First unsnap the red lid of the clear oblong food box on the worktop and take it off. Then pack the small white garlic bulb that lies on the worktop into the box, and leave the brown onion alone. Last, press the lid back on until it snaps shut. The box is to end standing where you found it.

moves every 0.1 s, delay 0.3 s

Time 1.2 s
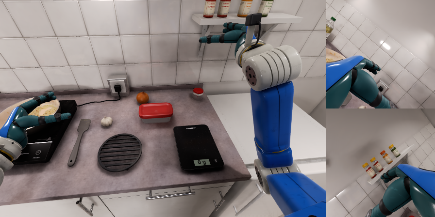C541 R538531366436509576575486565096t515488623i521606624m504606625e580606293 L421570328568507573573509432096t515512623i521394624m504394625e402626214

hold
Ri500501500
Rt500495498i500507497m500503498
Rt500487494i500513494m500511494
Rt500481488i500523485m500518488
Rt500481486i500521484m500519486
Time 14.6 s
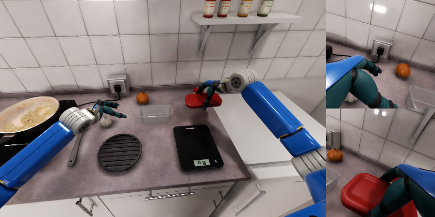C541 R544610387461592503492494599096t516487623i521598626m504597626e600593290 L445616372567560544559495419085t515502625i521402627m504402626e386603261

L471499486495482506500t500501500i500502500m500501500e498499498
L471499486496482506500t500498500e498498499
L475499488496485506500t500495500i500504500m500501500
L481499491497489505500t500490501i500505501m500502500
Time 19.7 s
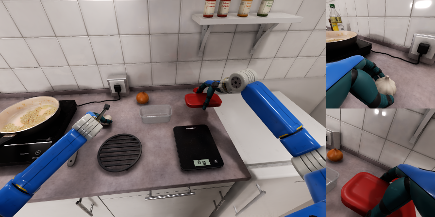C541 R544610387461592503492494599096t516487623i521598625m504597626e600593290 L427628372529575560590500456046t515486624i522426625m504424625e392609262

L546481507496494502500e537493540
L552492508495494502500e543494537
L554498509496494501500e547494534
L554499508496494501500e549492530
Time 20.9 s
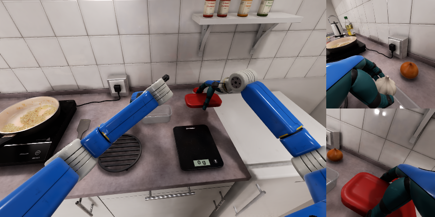C541 R544610387461592503492494599096t515487623i521599626m504597626e600593289 L479612381512586551598499479046t515486624i522426625m503424625e439595297

hold
hold
hold
hold
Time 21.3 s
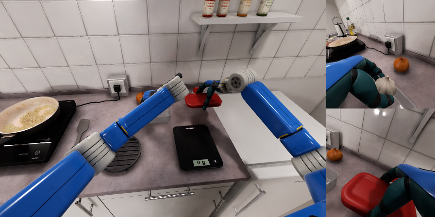C541 R544610387461592503492494599096t515487623i521599626m504597626e599593289 L488612382509587549598500482046t515486624i522426625m503424625e448591299

hold
hold
hold
L498507498500499500500
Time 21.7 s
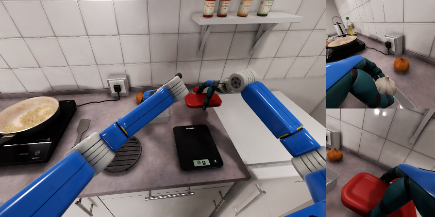C541 R544610387461592503492494599096t515487623i521599626m504597626e600593289 L488612382509587549598500482046t515486624i522426625m503424625e448591299

L498516498500498500500
L498522498
L499523499
L499524499e500506496
L499524498
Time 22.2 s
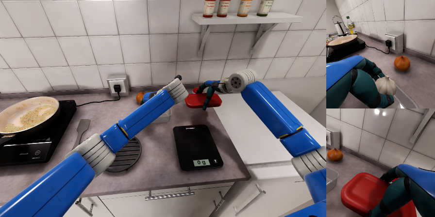C541 R544610387461592503492494599096t515487623i521599626m504597626e600593289 L488615382509587549599500483046t515486624i522426625m503424625e449593298

L498517498
L499512499
L499508499
L500505498t501484498i499509498m501507498
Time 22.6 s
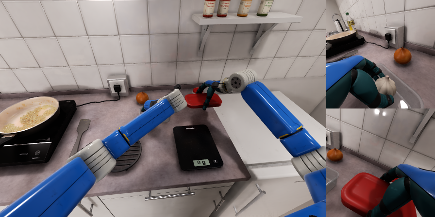C541 R544610387461592503492494599096t515487623i521599626m504597626e600593289 L487626382508587549599500483046t515486624i522426625m503424625e449596296

L499502498t500495500i499503500m500502500
Lt500501500i500499500m500499500
Lt500503500i500497500m500497500
Lt500505500i500495500m500495500
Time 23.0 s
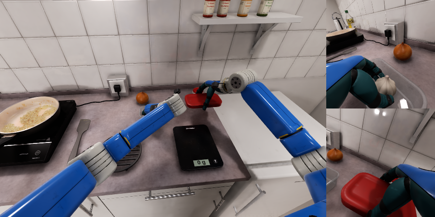C541 R544610387461592503492493599096t515487623i521599626m504597626e600593290 L487630382508587549599500483046t516486624i522426625m504424625e449597295

Lt499511500i500486500m500487500
Lt499509500i500486500m500490500
Lt499504500i500492500
L499496499t500499500i500499500
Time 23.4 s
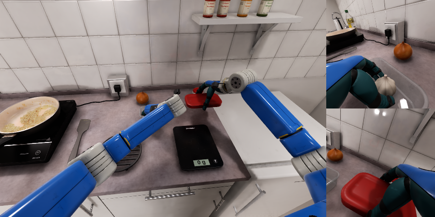C541 R544610387461592503492494599096t515487623i521599626m504597626e600593290 L487631382508587549599500483053t516489624i521422625m504420626e450598295

L499489499m501500500
L499480499
L499470499
L498464498
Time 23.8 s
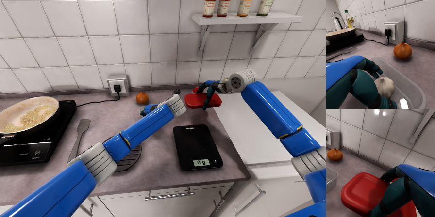C541 R544610387461592503492493599096t515487623i521599626m504597626e600593290 L487631382508587549599500483071t515496624i522410625m504411626e450598295

L492462495501502499500
L483463492502505499500e475496504
L468471486503510498500e455506497
R494497498 L455477480504513497500e439514487
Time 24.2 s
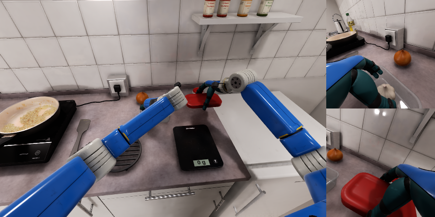C541 R544610387461592503492494599096t515487623i521599626m504597626e600593289 L487620382509587549599500483070t515495624i521411626m504411626e449594297

R477496496502500500500 L448482477505515497500e433518478
R458494493505499500500 L447483476506516497500e435515472
R448493491506499500500 L447484476506516497500e436511466
R447493491506500500500 L450484477506516497500e441507462
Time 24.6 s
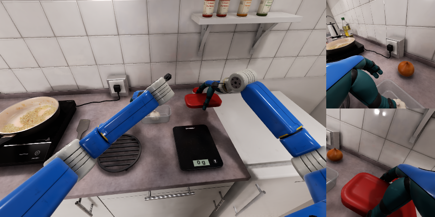C541 R543610387461592503492494599096t515487623i521599626m504597626e599593289 L476608377517584551596498471070t515495624i521411626m504411626e431597295

R447494491506500501500 L458486480505514497500e452504464
R451494491505499501500 L468488484504510498500e464501471
R469495494503499501500 L482493491502506499500
hold
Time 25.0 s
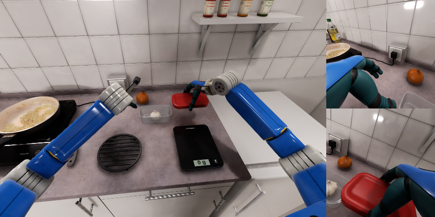C541 R525608384461592509491486599096t515487623i521599626m504597626e593596293 L456601368533578553586498450070t515495624i521411626m504411626e405602282

hold
L502498499
R501499499
R494499498501500500500
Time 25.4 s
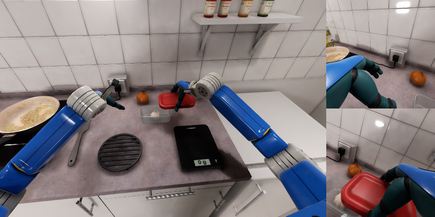C541 R512606382460591513491482598096t515487623i521599626m504597626e588598295 L448598364540576552581498441070t515495624i521411626m504411626e396602274

R484500497502500499500
R474501496503501498500
R465501496503501498500
R460502495504501498500
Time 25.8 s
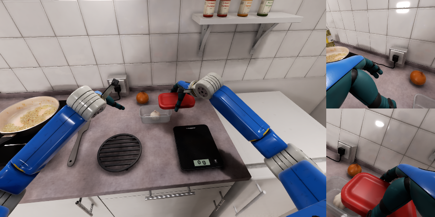C541 R511607382460591513491481598096t515487623i521599626m504597626e586599295 L448598363539576552581498441070t515495624i521411626m504411626e395602273

R458502494504501498500
R463504494504500498500
R469508495503500498500
R481514497
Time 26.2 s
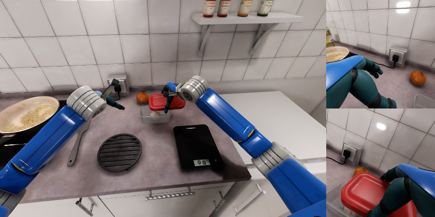C541 R498608381462591518491478597096t515487623i521599626m504597626e578601298 L448598363539576552581498441070t515495624i521411626m504411626e395602273

R491517498501500500500e494505497
R498517499501500500500e500505496
R502512499
R502508499
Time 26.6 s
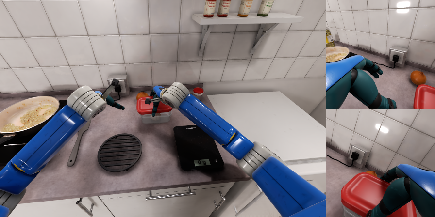C541 R486612380465591521491474596096t515487623i521599626m504597626e569603300 L448598363540576552581498441070t515495624i521411626m504411626e396602274

R502506500
R503504502
R505501504
R507498506
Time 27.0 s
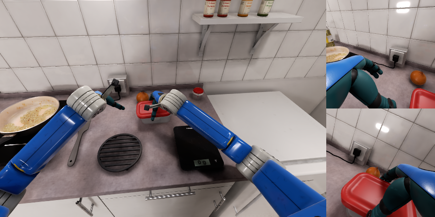C541 R485618380465591522491473596096t515487623i521599626m504597626e569605298 L448598363540576552581498441070t515495624i521411626m504411626e395602273

R507498506
R506500506498500501500
R504502504494500502500t498522505
R502502503492500502500
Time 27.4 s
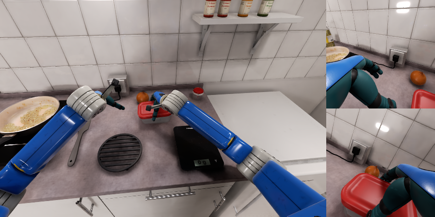C541 R486619382465591522491473596096t515487623i521599626m504597626e570605298 L448598364540576552581498441070t515495624i521411626m504411626e396602274

R502503502491501502500
R502503501492501502500
R501503501493500502500
R501504500495500501500
